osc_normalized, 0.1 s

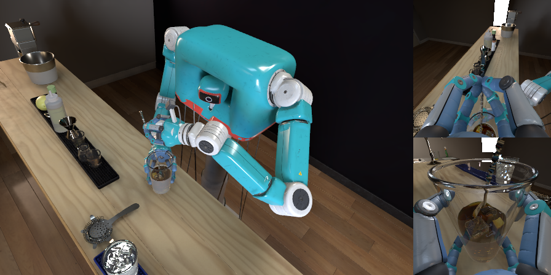R 400 78 1116, 58 79 -20, 49 -53 -69, 101, tips 0 -62 123, 61 0 123, 0 52 123, -50 0 123. L 415 46 1313, 30 -91 -27, -61 -40 68, 1, tips 0 7 122, 7 0 122, 0 -7 122, -8 0 122. Camera 751 577 1821, -57 -50 -65, -71 70 8

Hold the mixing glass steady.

[0.000, 0.000, 0.000, 0.000, 0.000, 0.000, -0.37, 0.000, 0.000, 0.000, -0.006, 0.000, 0.006, 0.000, 0.000, 0.000, 0.001, 0.000, 0.006, -0.020, 0.003, -0.005, 0.000, 0.000, 0.000, 1.00, 0.000, 0.000, 0.000, 0.000, 0.000, 0.000, 0.000, 0.000, 0.000, 0.000, 0.000, 0.000]
